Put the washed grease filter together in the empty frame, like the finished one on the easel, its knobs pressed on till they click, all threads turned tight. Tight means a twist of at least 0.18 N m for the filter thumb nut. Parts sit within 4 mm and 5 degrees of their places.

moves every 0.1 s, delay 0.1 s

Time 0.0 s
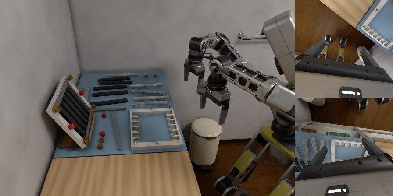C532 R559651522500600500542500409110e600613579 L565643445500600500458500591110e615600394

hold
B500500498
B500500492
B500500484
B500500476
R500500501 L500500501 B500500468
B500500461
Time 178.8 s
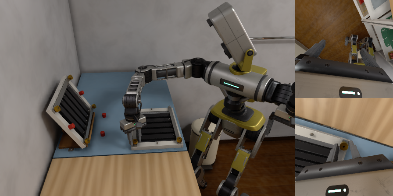C532 R487695462505600492418500443034e496644537 L627652417500600500429500571110e693625415

R500500500
hold
hold
R500500500501479500500
R500500500501458500500
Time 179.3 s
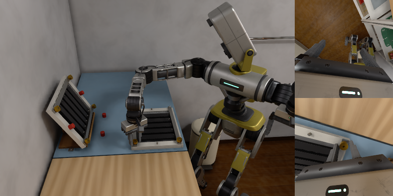C532 R487695462500600499418499443034e497643534 L627652417500600500429500571110e693625415

R500500500500449500500
R500500500500449500500
R500500500500449500500
R500500500500449500500
R500500500500449500500
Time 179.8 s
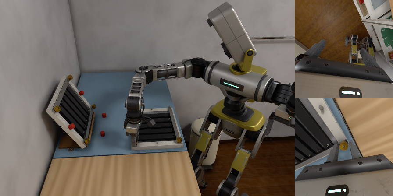C532 R487695462500600500489500401034e497643534 L627652417500600500429500571110e693625415

R500500500500449500500
R500500500500449500500
R500500500500449500500
R500500500500449500500
R500500500500452500500
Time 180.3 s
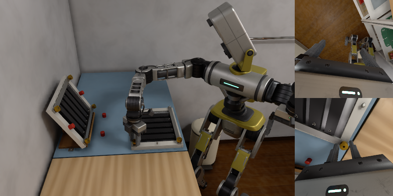C532 R487695462500600499574500432034e497643534 L627652417500600500429500571110e693625415

R500500500500469500500
hold
hold
hold
R500500500500523500485
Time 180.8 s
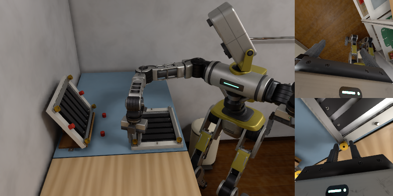C532 R487695462500600499596500472034e497643534 L627652417500600500429500571110e693625415

R500500500500546500500
R500500500500556500500
R500500500500557500500e500498499
R500500500500557500493
R500500500500557500504
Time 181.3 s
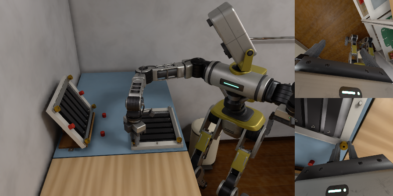C532 R487695462500600500552500415023e497643534 L627652417500600500429500571110e693625415

R500500500500557500500
R500500500500557500500
R500500500500557500500
R500500500500557500500
R500501500500557500500
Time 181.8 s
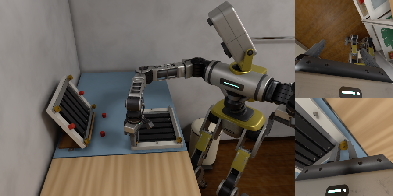C532 R487695462500600500452500412023e497644534 L627652417500600500429500571110e693625415

R500501500499557500500
R500501500499557500500e499497501
R500501500500557500500
R500501500500557500500
R500501500500557500500
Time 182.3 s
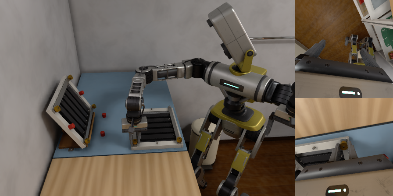C532 R487695462500600500400500497023e497643534 L627652417500600500429500571110e693626415

R500501500500557500500
R500501500500557500500
R500501500500557500500
R500501500500557500500
R500501500499557500500
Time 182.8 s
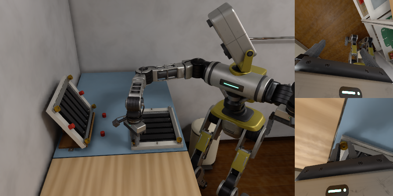C532 R487695462500600500447500585023e497644534 L627652417500600500429500571110e693626415

R500501500499557500500
R500501500500557500500
R500501500500557500500
R500501500500557500500
R500501500500557500500
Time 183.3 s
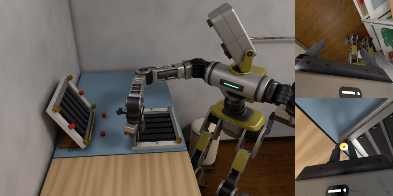C532 R487695462500600500547500588023e497645534 L627652417500600500429500571110e693626415

R500501500500557500500
R500501500500554500500
R500501500500534500500
R500501500500513500500
hold
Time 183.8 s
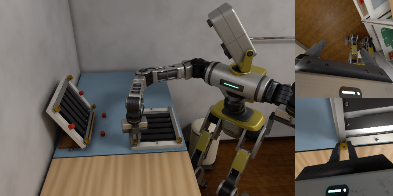C532 R487695462500600500599500517023e497647533 L627652417500600500429500571110e693626415

hold
R500501500500476500510
R500501500500453500500
R500501500500443500500
R500499500500443500500
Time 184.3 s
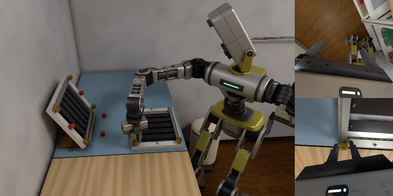C532 R487696462500600500589500546033e497647533 L627652417500600500429500571110e693626415

R500499500500443500500
R500500500500443500500
R500500500500443500500
R500500500500443500500
R500500500500443500500e500496502
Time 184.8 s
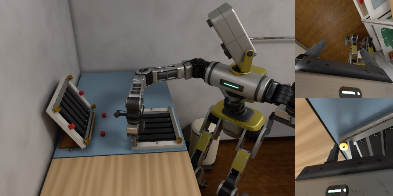C532 R487696462500600500505500600033e497646533 L627652417500600500429500571110e693626415

R500500500499444500500
R500499499499444500500
R500500500500443500500
R500500500500443500500
R500500500500443500500
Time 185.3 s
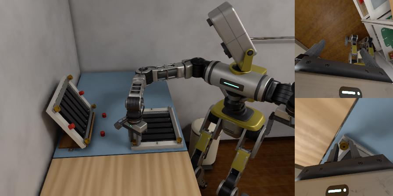C532 R487695462500600500416500555033e497645534 L627652417500600500429500571110e693625415

R500500500500443500500
R500500500500443500500
R500500500500443500500
R500500500500443500500
R500500500500443500500
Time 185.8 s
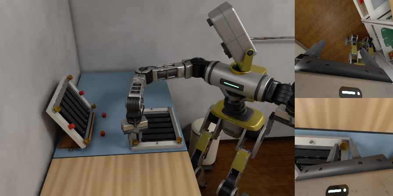C532 R487695462500600500411500455033e497644534 L627652417500600500429500571110e693625415

R500500500500443500500
R500500500500443500500
R500500500500444500500
R500500500500444500500
R500500500500443500500
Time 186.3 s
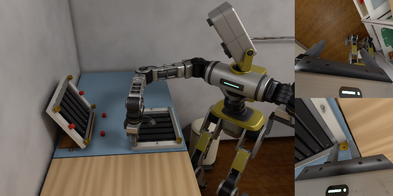C532 R487695462500600500494500400033e497644534 L627652417500600500429500571110e693625415

R500500500500443500500
R499500500500443500500
R499500500500443500500
R500500500500447500500e500496500
R500500500500466500500
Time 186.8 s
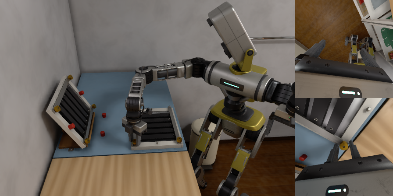C532 R487695462500600500583500444033e497643534 L627652417500600500429500571110e693625415

hold
hold
hold
R500500500500523500485
R500500500500546500500
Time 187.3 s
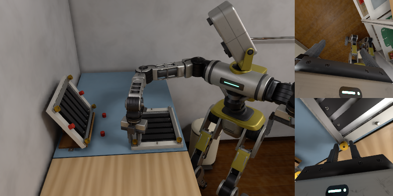C532 R487695462500600500596500471033e497642534 L627652417500600500429500571110e693625416

R500500500500556500500
R500500500500557500500
R500500500500557500493
R500500500500557500504
R500500500500557500500
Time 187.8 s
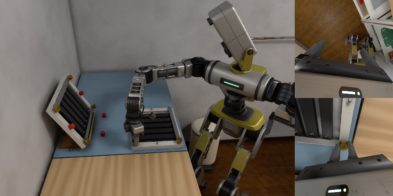C532 R487695462500600500532500405023e497643534 L627652417500600500429500571110e693625416

R500500500500557500500
R500500500500557500500
R500500500500557500500
R500500500500557500500
R500500500500557500500
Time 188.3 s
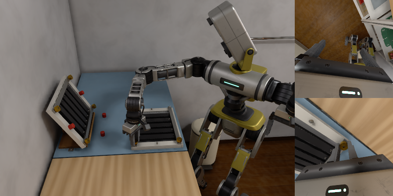C532 R487695462500600500435500424023e497644534 L627652417500600500429500571110e693625416

R500500500500557500500
R500500500500557500500
R500500500500557500500
R500500500500557500500e500499501
R500500500500557500500
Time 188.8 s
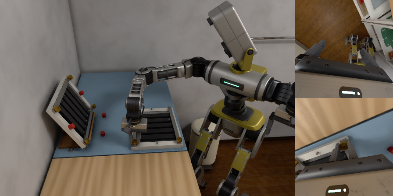C532 R487696462500600500402500519023e497646534 L627652417500600500429500571110e693625416

R500500500500557500500
R500500500500557500500
R500500500500557500500
R500500500500557500500
R500500500500557500500
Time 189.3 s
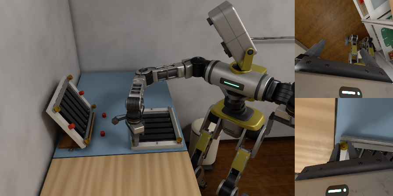C532 R487696462500600500467500594023e497646534 L627652417500600500429500571110e693625416

R500501500500557500500
R500501500500557500500
R500501500500556500500
R500501500500556500500
R500501500500557500500
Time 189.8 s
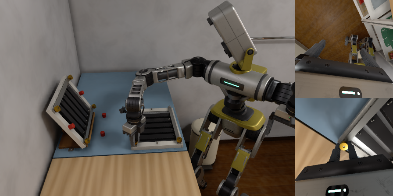C532 R487696462500600500564500576023e497648533 L627652417500600500429500571110e693625416

R500501500500554500500e500500502
R500501500500534500500
R500501500500513500500
hold
hold
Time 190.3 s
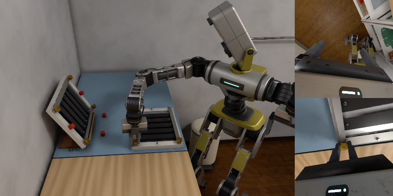C532 R487696462500600500599500515023e497648533 L627652417500600500429500571110e693625416

R500501500500476500510
R500501500500453500500
R500499500500444500500
R500499500500444500500
R500500500499443500500
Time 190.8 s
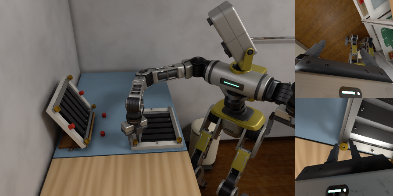C532 R487696462500600500578500563033e497647533 L627652417500600500429500571110e693625416

R500500500499443500500
R500499500500443500500
R500499499500443501500
R500500499500443501500
R500501500500443500500
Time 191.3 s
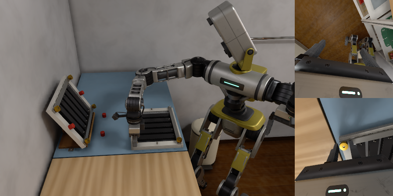C532 R487696462500600500485500599033e497646534 L627652417500600500429500571110e693625416

R500500500500443500500
R500500500500443500500
R500500500500444500500
R500500500500444500500
R500500500500443500500
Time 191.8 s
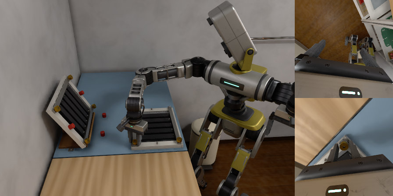C532 R487696462500600500407500537033e497646534 L627652417500600500429500571110e693625416

R500500500500443500500
R500500500500443500500
R500500500500443500500
R500500500500443500500
R500500500500443500500
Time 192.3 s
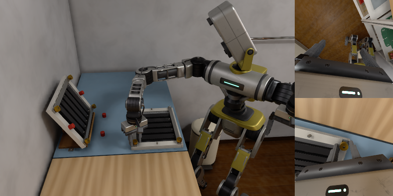C532 R487696462500600500422500438033e497645534 L627652417500600500429500571110e693625416

R500500500500444500500
R500500500500444500500
R500500501500443500500
R500500501500443500500
R500500500500443501500
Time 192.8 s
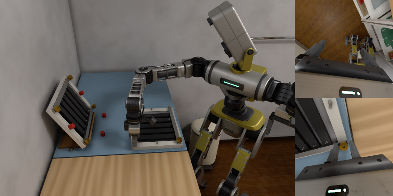C532 R487696462500600500514500401033e497644534 L627652417500600500429500571110e693625416

R500500499500443501500
R500500500500443500500
R500500500500447500500e499494499
R499500500500467500500
R500499500501488500500
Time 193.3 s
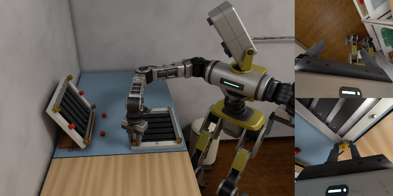C532 R487696462500600499592500460033e497643534 L627652417500600500429500571110e693625415

R500499500
R500500500500500500500
hold
R500500500500504500485
R500500500500523500500
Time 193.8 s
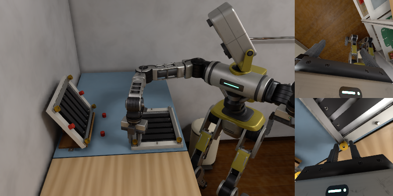C532 R487696462500600500595500470033e497642534 L627652417500600500429500571110e693626415

R500500500500544500500
R500501500500554500500
R500501500500556500500
R500501500500557500491
R500501500500557500500
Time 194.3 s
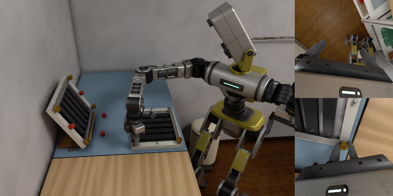C532 R487696462500600500542500409025e497643534 L627652417500600500429500571110e693626415

R500501500500557500500
R500501500500557500500
R500501500500557500500
R500501500500557500500
R500501500500557500500
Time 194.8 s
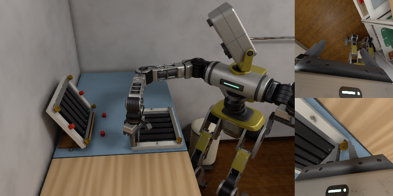C532 R487696462500600500443500418025e497644534 L627652417500600500429500571110e693626415

R500501500500557500500e500499502
R500501500500557500500
R500501500500557500500
R500501499500557500500
R500501499500556500500
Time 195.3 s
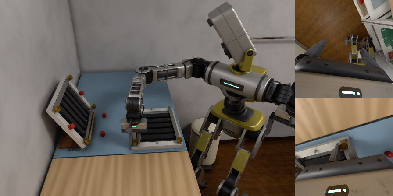C532 R487696462500600500400500509025e497644534 L627652417500600500429500571110e693625415

R500501500500556500500
R500501500500557500500
R500501500500557500500
R500501500500557500500
R500501500500557500500
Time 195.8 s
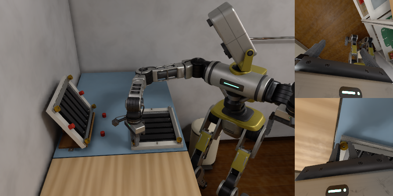C532 R487696462500600500457500590025e497645534 L627652417500600500429500571110e693625415

R500501500500557500500e500499501
R500501500500557500500
R500501500500557500500
R500501500500557500500
R500501500500556500500
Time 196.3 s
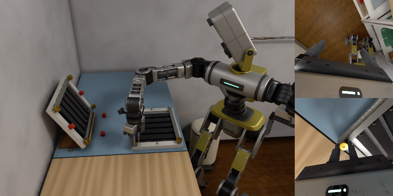C532 R487696462500600500556500583025e497645534 L627652417500600500429500571110e693625415

R500501500500556500500
R500501500500553500500
R500501500500534500500
R500501500500513500500
hold
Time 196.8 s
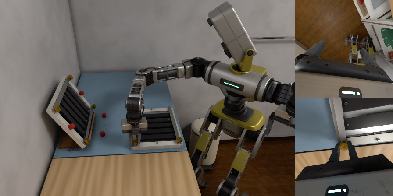C532 R487696462500600500599500516025e497646534 L627652417500600500429500571110e693625415

hold
R500501500500478500510
R500501500500456500508
R500500500500446500500
R500499500500446500500
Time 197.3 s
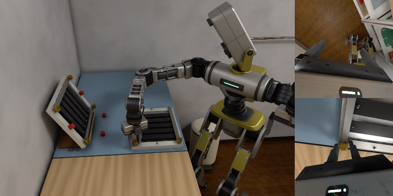C532 R487696462500600500585500553033e497646534 L627652417500600500429500571110e693625415

R500499500500447500500
R500500500500447500500
R500500500500447500500
R500500500500446500500
R500500500500446500500
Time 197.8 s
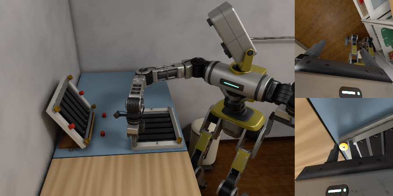C532 R487696462500600500503500600033e497646534 L627652417500600500429500571110e693625415

R500500500500447500500
R500500500500447500500
R500500500500446500500e499494500
R500500500500446500500
R500499500500447500500
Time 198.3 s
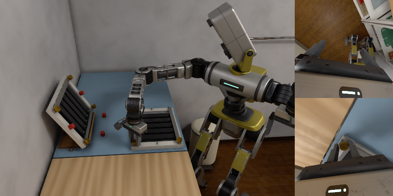C532 R487696462500600500418500558033e497644534 L627652417500600500429500571110e693626415

R500499500500447500500
R500501500500447500500
R500501500500446500500
R500500500500450500500
R500500500500468500500
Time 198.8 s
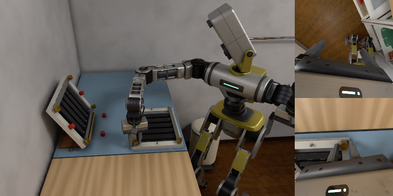C532 R487696462500600500406500465033e497644534 L627652417500600500429500571110e693626415

hold
hold
hold
R500500500500522500486
R500500500500543500500
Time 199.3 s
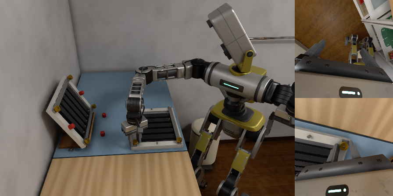C532 R487696462500600500413500451033e497644534 L627652417500600500429500571110e693626415

R500500500500552500500
R500500500500553500500
R500500500500553500500
R500500500499553500492
R500500500499553500500
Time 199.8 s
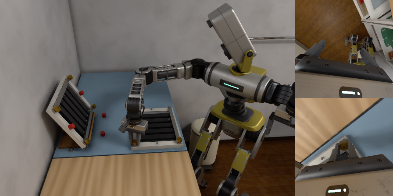C532 R487696462500600500409500542024e497645534 L627652417500600500429500571110e693626415

R500500500499553500500
R500500500500553499500
R500500500500553499500e500497499
R500500500499554500500
R500500500499553500500
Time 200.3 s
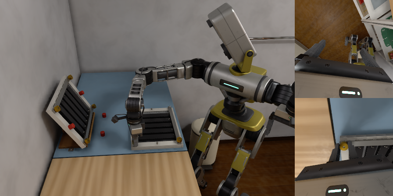C532 R487696462500600500483500599024e497645534 L627652417500600500429500571110e693626415

R500500500500549500500
R500500500500545500500
R500500500500542500500
R500500500500538500500
R500500500500525500504
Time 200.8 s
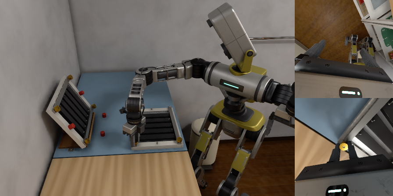C532 R487696462500600500561500579024e497645534 L627652417500600500429500571110e693626415

hold
hold
hold
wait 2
R500500500500501500510
R500500500500501500509
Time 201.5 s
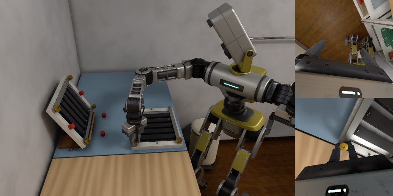C532 R487696462500600500572500569024e497645534 L627652417500600500429500571110e693626415

hold
hold
R499495500
R498487501
R491480505500501500500
R478476513
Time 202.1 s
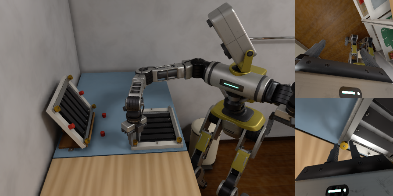C532 R487694462500600500573500569033e497644534 L627652417500600500429500571110e693626415

R465479520500501500500
R456489525500502500500
R451497527500502500500
R449500528500502500500
R451500527500502500500
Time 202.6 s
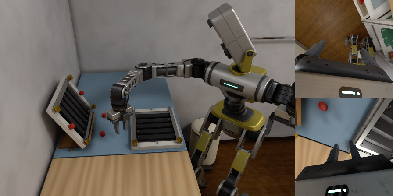C532 R468686473500600500575500566033e496641539 L627652417500600500429500571110e693626415

R454500525500502500500
R462499521500502501500
R473499515
R484500508
hold
